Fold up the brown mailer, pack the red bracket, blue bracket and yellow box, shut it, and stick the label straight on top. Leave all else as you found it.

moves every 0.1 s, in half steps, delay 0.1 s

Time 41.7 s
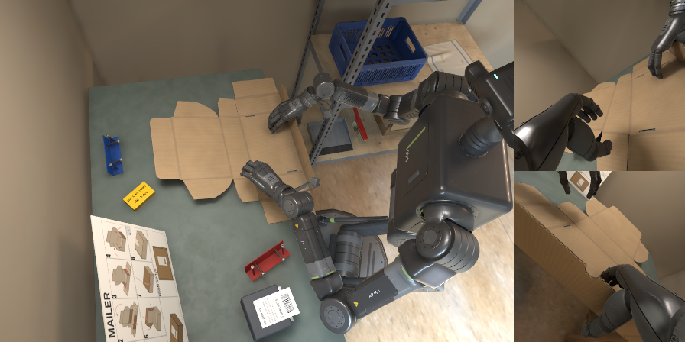C562 R550790444492600498407492465091t515494624i521600625m504601625r488600622l472600605e650759448 L519770379467588534555547431049t515485624i521421625m504421625r488420622l473418609e577754274

L451520442522480514500
L449550445516488509500
Rm500489502 L453572453506494505500
L468574469
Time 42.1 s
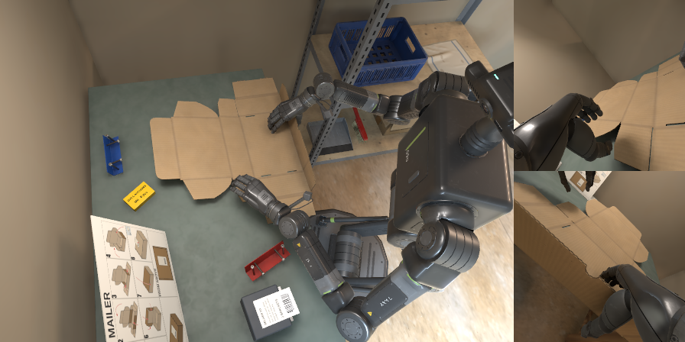C562 R550790444492600498407492465091t515494624i521600625m504601625r488600622l472600605e650759448 L510772368455579542558561446050t515486624i521421625m504421625r488420622l473418609e588757269

L485562489
L493532517
L492512534
Rm501489501 L490500545
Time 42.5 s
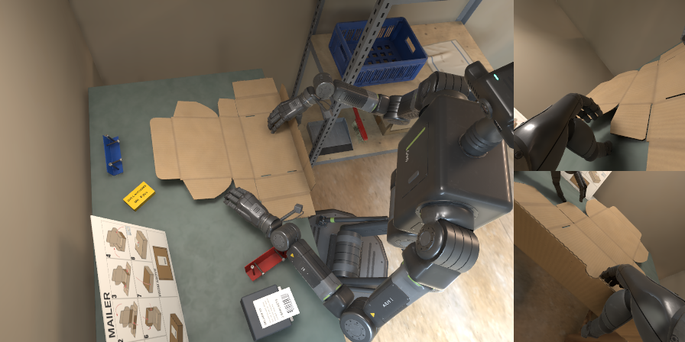C562 R550790444492600498407492465091t515494624i521600625m503600625r488600622l472600605e649759448 L506784364454578542558562447049t515485624i521421625m504421625r488420622l473418609e590758270

L489500542t500501500
Rm501488501 L492500528
hold
L498502506
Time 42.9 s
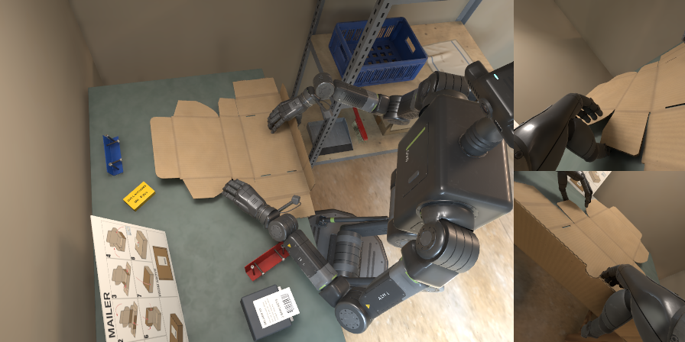C562 R549790444492600499407492465090t515494624i521600625m504599625r488600622l472600605e649759448 L504784371454579541558562447051t513487624i521421625m504421625r488420622l473418609e588760277

Lt503499501
Lt504499501
Rm502490502 L503494510501504498500t503500500i500505500m500505500r500505500l500505500
L511482518500514497500
L518468526498522496500i500505500m500505500r500505500l500505500
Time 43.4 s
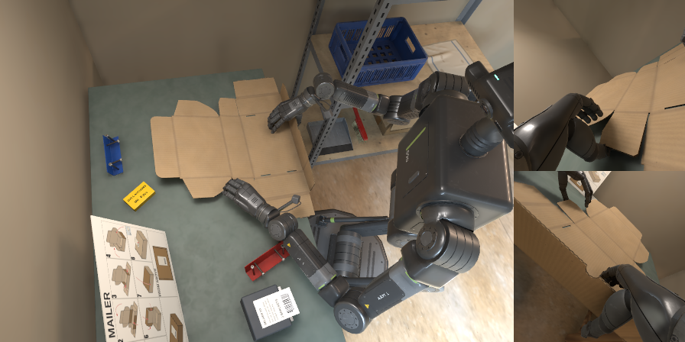C562 R549790444492600499407492465090t515494624i521600625m504599625r488600622l472600605e649759448 L505783372455579542557561446050t512488624i521424625m504424625r488422622l472421609e587760276

L520462527497526498500t503499500i500505500m500505500r500505500l500505500
L521460525495528496500i500505500m500505500r500505500l500505500
L522462524494528495500i500505500m500505500r500505500l500505500
L518468526490526493500i500505500m500505500r500505500l500505500
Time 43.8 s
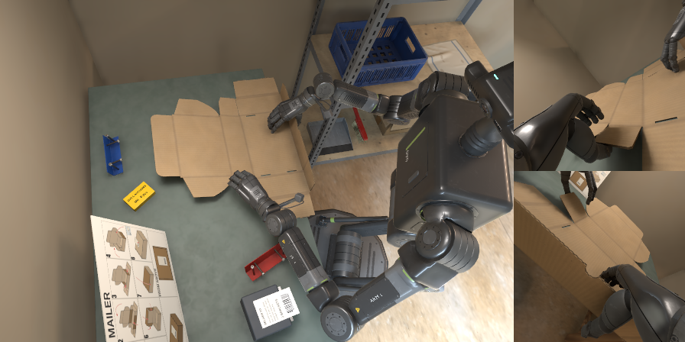C562 R549790444492600499407492465090t515494624i521600625m504599625r488600622l472600605e650759448 L510776377465581547548559435043t514488624i521430625m504430625r488429622l472427609e575751270

L514476528483524490500i500505500m500505500r500505500l500505500
L509484532475522487500i500505500m500505500r500505500l500505500
Rm501491502 L508488530471520486500i500505500m500505500r500505500l500505500e411412527
L506492532469520485500i500505500m500505500r500505500l500505500e418414537
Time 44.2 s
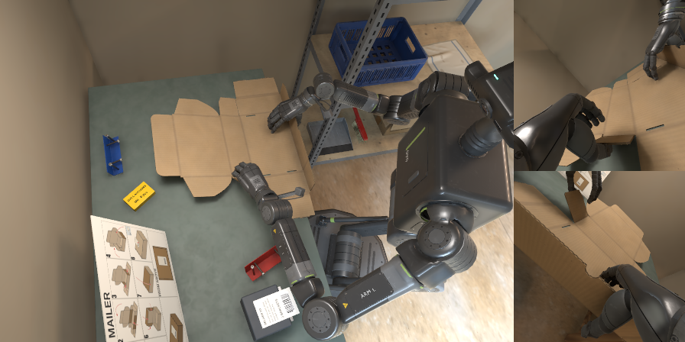C562 R549790444492600499407492465090t515494624i521600625m504599625r488600622l472600605e650759448 L513772382478589541540547421037t514488624i521436625m504436626r488435622l472434609e560738269

L506492529469520485500i500505500m500505500r500505500l500505500
L504492528470516483500i500506500m500505500r500505500l500505500
L503494527469512482500i500506500m500505500r500505500l500505500
Rm501492502 L499498524467506481500i500506500m500506500r500505500l500505500
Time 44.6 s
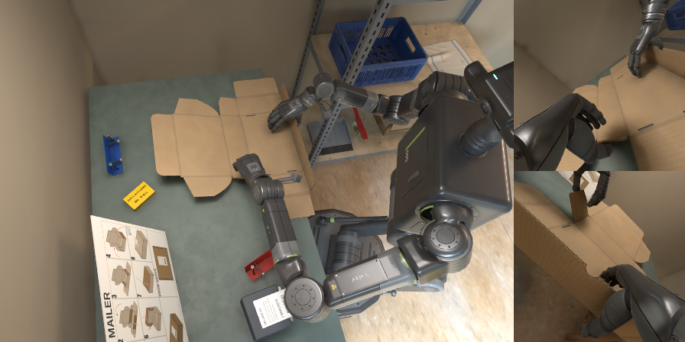C562 R549790444492600499407492465090t515494624i521600625m504599625r488600622l472600605e650759448 L515771387491597524534525409031t514489624i521443626m504443626r488442622l472440609e546722277

L498500523468502479500i500506500m500506500r500505500l501505500
L496504519468498479500t501491500i500502499m500500499r500507500l501506500
Rt500500501 L496504519469496478500t501487500i499503498m500499499
L494504518468496479500t501483498i499504497m500500498
